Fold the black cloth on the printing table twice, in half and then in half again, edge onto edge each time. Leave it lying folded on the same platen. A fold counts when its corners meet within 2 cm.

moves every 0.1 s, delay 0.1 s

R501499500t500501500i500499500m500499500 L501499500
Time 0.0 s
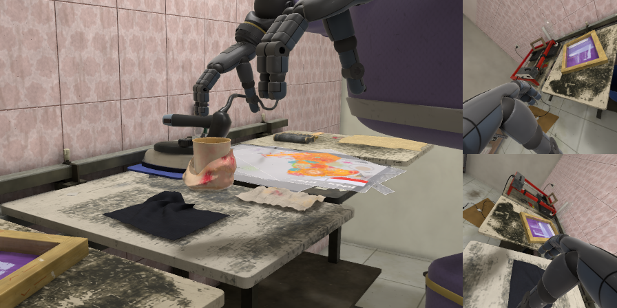C511 R497523465501600501409501458083t517489604i526592607m507592607e571476527 L518507374500600500591500542083t517511604i526408607m507408607e553452309

R499500501500502500500t500504501i500495500m500495500
R497503503500506500500
R493507505500510500500t500505501i500495500m500495500
R490510506500513501500t500507501i500498500m500499500
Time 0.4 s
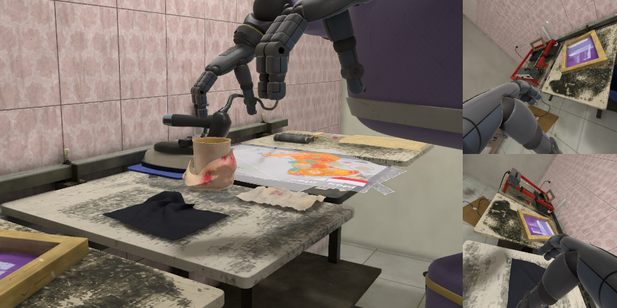C511 R495525466501600501406501466078t517493605i526587607m507587607e571479525 L518507374500600500591500541083t517511604i526408607m507408607e553452310

R488512508500516501500t500514502i500493501m500497501
R488512508500517500500t500505501i500496500m500498500
R487512509500517500500t500497500i500499500m500499500
R487512509500517501500t500493499
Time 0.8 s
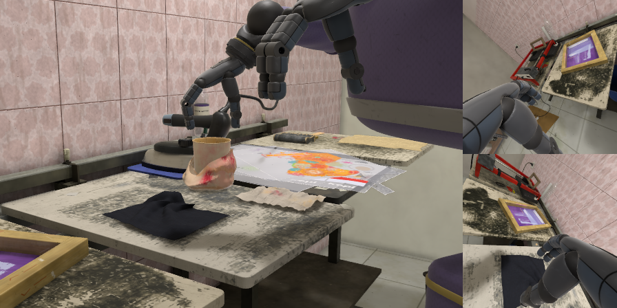C511 R489531470501600500400501491067t517500607i526584607m507584607e573488517 L518507374500600500591500542083t517511604i526408607m507408607e553452310

R487512509500517501500
R487513509500518500500
R487513509500517500500
R487512509500517501500
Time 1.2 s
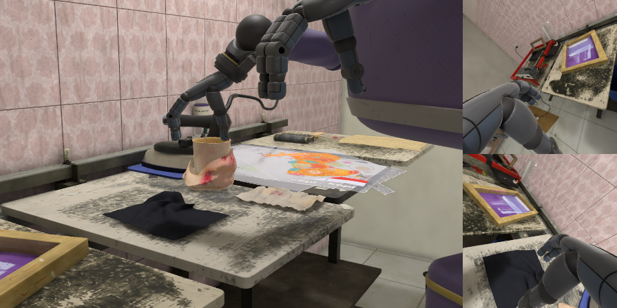C511 R483537474501600500401501517073t517496606i526584607m507584607e572496508 L518507374500600500591500542083t517511604i526408607m507408607e553452310

R488512508500517501500
R489512508500516500500
R490510507500514500500
R492507506500511501500e492506489
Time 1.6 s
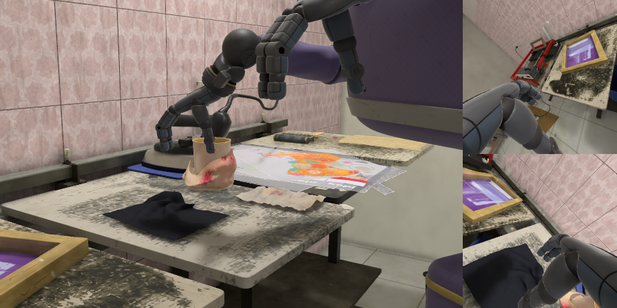C511 R478543478500600499409501540073t517495606i526584607m507584607e569501499 L518507374500600500591500542083t517511604i526408607m507408607e553452310

R495503504501506501500
hold
R501499500500501500500
hold
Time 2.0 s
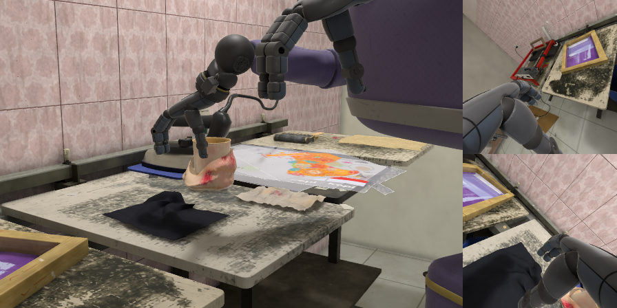C511 R476544479500600500411500546073t517495606i526584607m507584607e568502497 L518507374500600500591500542083t517511604i526408607m507408607e553452310

hold
hold
R502498500
R503497499
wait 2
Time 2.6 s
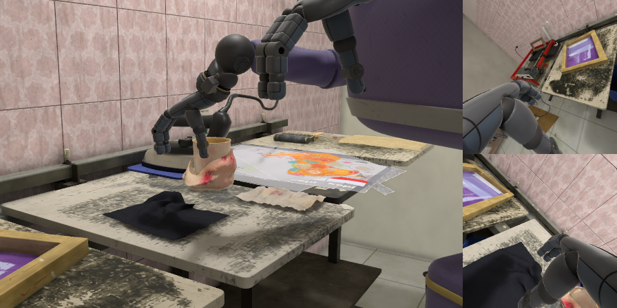C511 R476544479500600500411500546073t517495606i526584607m507584607e568502497 L518507374500600500591500542083t517511604i526408607m507408607e553452310

hold
R501501500e503507490 L502502500e509524498
R501507500e507520473 L502508500e522563501
R501513500e509529464 L502515499e531585508
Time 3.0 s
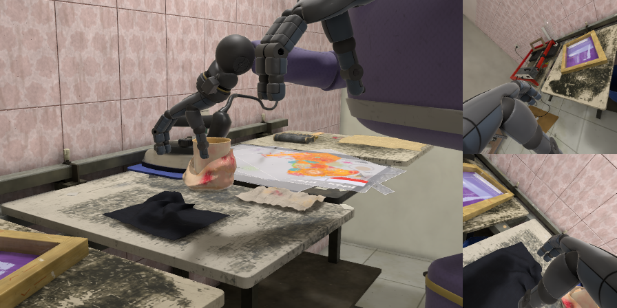C511 R476546479500600500411500546073t517495606i526584607m507584607e570506492 L518509375500600500591500541083t517511604i526408607m507408607e557465310

R501513500e506528464 L502515499e534582517
R500507500e504519466 L502508500e534568525
Re502509475 L502502500e527543522
Le513517511
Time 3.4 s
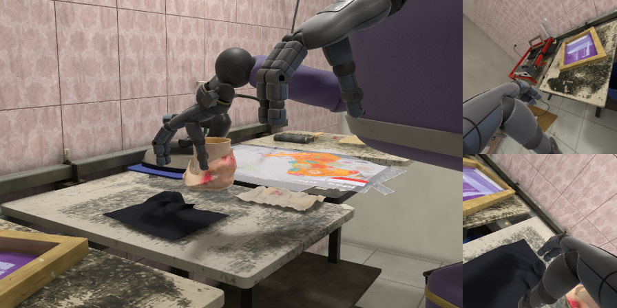C511 R476550479500600500411500546073t517495606i526584607m507584607e572515478 L518513374500600500591500542083t517511604i526408607m507408607e571494319

hold
R501500500
hold
R501502501t500505500i500496500m500496500
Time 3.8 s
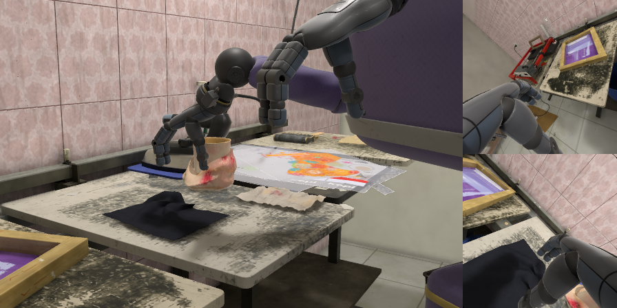C511 R476550479500600500411500546073t517495606i526584607m507584607e572514478 L518513374500600500591500542083t517511604i526408607m507408607e572495319

R500508503500499500500e499497513
R498515505501498501500i500496500m500496500e497495522
R496519507501497501500t500508501i500494500m500497500e495494523
R495523509500497501500t500501500i500499500m500500499e494495518
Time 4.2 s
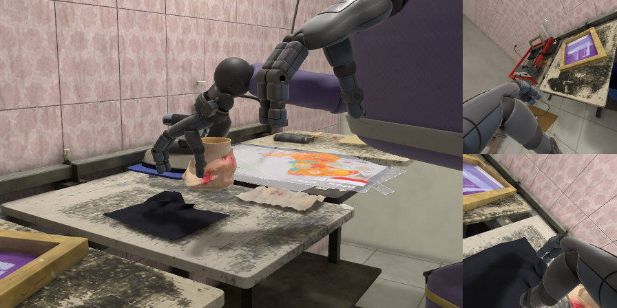C511 R475556481499600501410499543063t517501606i526580607m507580607e571513485 L518513374500600500591500542083t517511604i526408607m507408607e572495319

R494527510500497501500t500509500i500494500m500497500e493497511
R494528509500497501500t500497499i500501500m500501500
R495526508501497501500
R497524506
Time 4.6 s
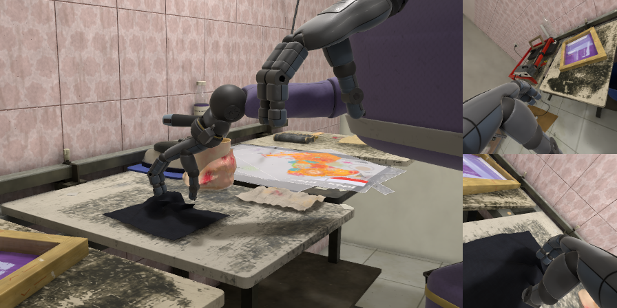C511 R472569485498600501408498539060t517503606i526579607m507579607e568512488 L518514374500600500591500542083t517511604i526408607m507408607e572495319

R499520503
R500516501
R500511501
R503512501
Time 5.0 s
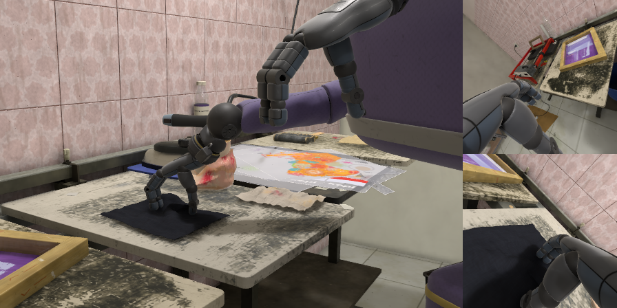C511 R471574486498600501408498539066t516498605i526580607m507580607e565512487 L518513374500600500591500542083t517511604i526408607m507408607e572495319

Rt502503501
Rt502504501
Rt503505501
Rt503506501
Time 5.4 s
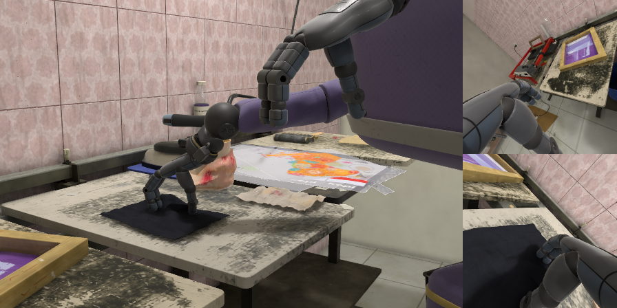C511 R470575486499600501408499539067t515497605i526579607m507579607e564512488 L518514374500600500591500542083t517511604i526408607m507408607e572495319

R505509501t504494500i500514500m500514500
R505505501t504492499i500517499m500517499
R505503501t504491498m500516498
Rt503492497i500503499m500504499
Rt503493497i500498500m500498500
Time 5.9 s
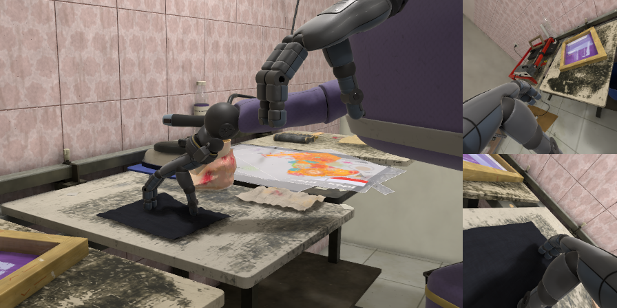C511 R471575487499600501408499539083t518491604i526595606m507595606e565512487 L518514374500600500591500542083t517511604i526408607m507408607e572495319

Rt502495498
Rt501498500m500498501
Rt500501501i500498501m500498501
Rt500504501m500498501
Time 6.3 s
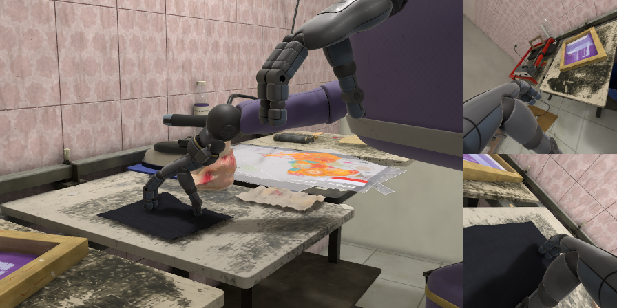C511 R471575487498600501408498539083t519486603i526593606m507593606e565512487 L518513374500600500591500542083t517511604i526408607m507408607e572495319

R503502499t499505501
R503499499t499506502m500498500
R503494500t499507502i500499500
R502486500t499508502m500499500
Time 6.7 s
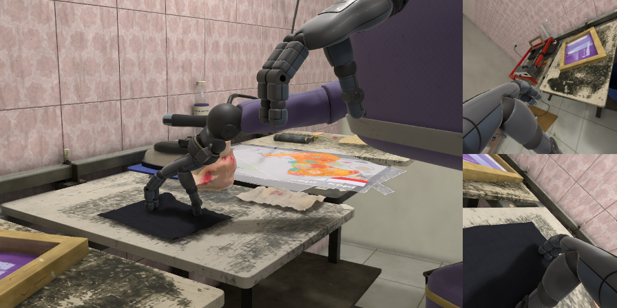C511 R471574486498600501408498539083t518491604i526592607m507592607e566512487 L518514374500600500591500542083t517511604i526408607m507408607e572495319

R501478500t499502501
R501479500t499496500m500501500
hold
Rt499496499
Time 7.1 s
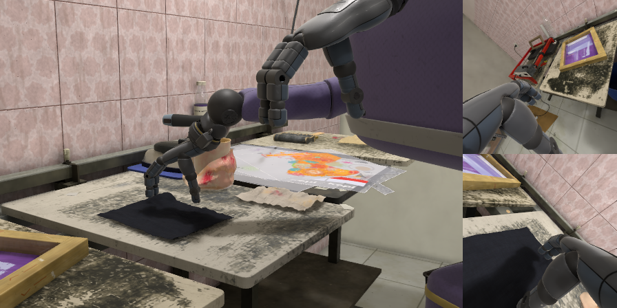C511 R471568487498600502408498539083t517491605i526592607m507592607e567512489 L518513374500600500591500542083t517511604i526408607m507408607e572495319

hold
hold
R501498502500503500500t500516501i500488500m500488500
R500499506500506500500
R499500507500506500500t500514501i500489500m500489500
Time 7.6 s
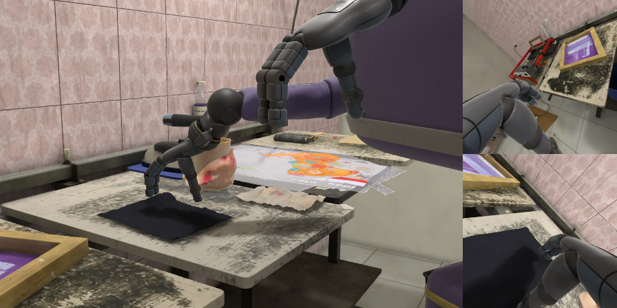C511 R471568487498600501409498542074t517497606i526586607m507586607e567512488 L518513374500600500591500542083t517511604i526408607m507408607e572495319

R499500507500506500500t500511500i500489500m500489500
R500499506500507500500t500506500i500488500m500488500
R500499507500507501500t500506500i500489500m500489500
R499499507500506501500t500505500i500495500m500495500
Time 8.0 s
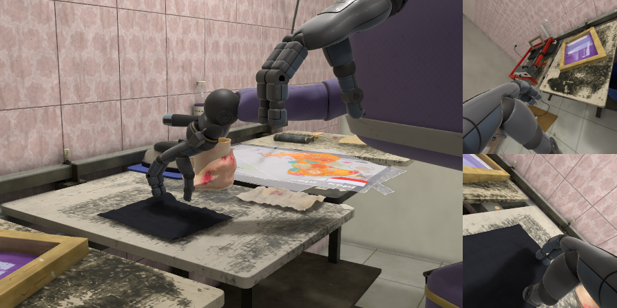C511 R471568491498600502414498551046t517510606i526572607m507572607e566513485 L518513374500600500591500542083t517511604i526408607m507408607e572495319

R499499506500506500500i500496500m500496500
R499499507500507500500i500497499
R500500507500507500500t501510499i500490498m500494499
R500500507500506500500t500503499i500497499m500498499e495500502
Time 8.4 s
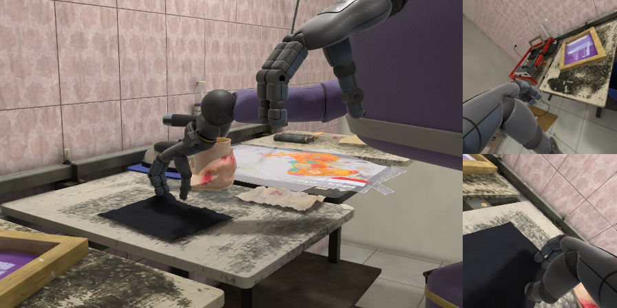C511 R470568494498600502419498559037t517514606i526566607m507566607e564514483 L518513374500600500591500542083t517511604i526408607m507408607e572495319

R499499506500506500500t500499500i500501500m500501500e494499505
R499500507500506500500e494499504
R499501506500506500500e494499503
R500503504500505500500e496499501
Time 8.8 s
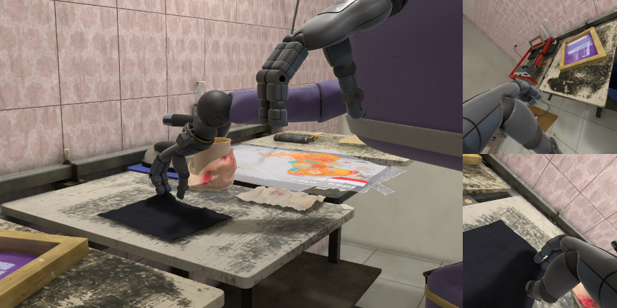C511 R469569497499600502425498566035t517515606i526566606m507566606e562513485 L518513374500600500591500542083t517511604i526408607m507408607e572495319

R501504503t500499500
R501505501
R501505500
R500505499
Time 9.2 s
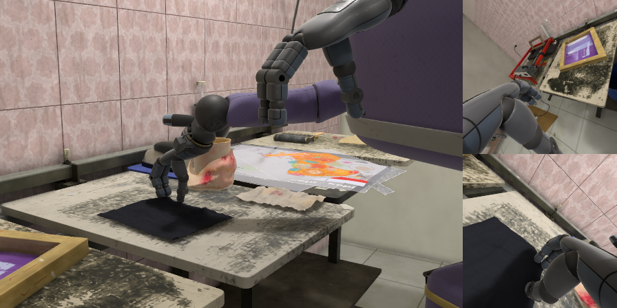C511 R469572498499600502427498569036t517514606i526566606m507566606e561513485 L518513374500600500591500542083t517511604i526408607m507408607e572495319

R501506500
R501506500
R501505500
hold
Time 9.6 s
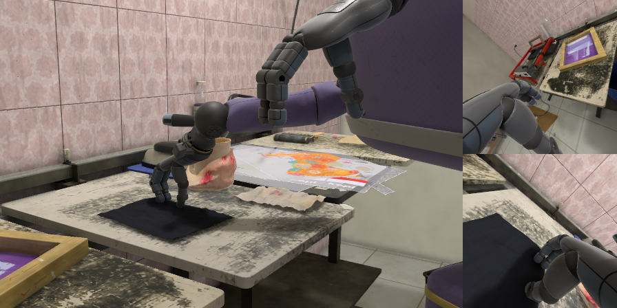C511 R469574498498600502427498569037t516513605i526566606m507566606e560513484 L518513374500600500591500542083t517511604i526408607m507408607e572495319

R502504500
hold
Rt502501500
Rt502496500i500505500m500505500
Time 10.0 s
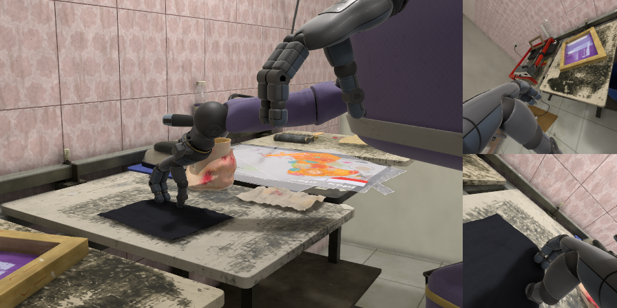C511 R468574498499600501427498569037t515513605i526566606m507566606e560513484 L518514374500600500591500542083t517511604i526408607m507408607e572495319

R502503501t503486500i500514500m500514500
R501503502t503483500
R501502501t503483500
R501503501t502486499
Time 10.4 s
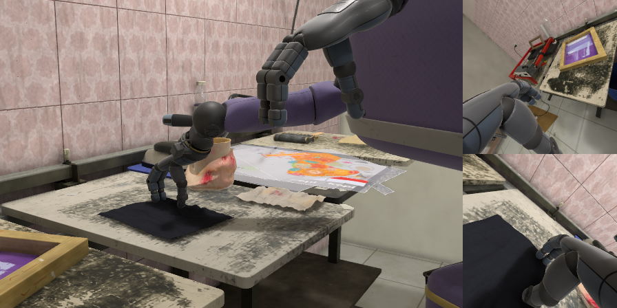C511 R468574499499600501427498569063t518501606i526579606m507579606e559513484 L518514374500600500591500542083t517511604i526408607m507408607e572495319

R501502501
R501502501
R500501502501501501500t500499499
R500501502t500501500
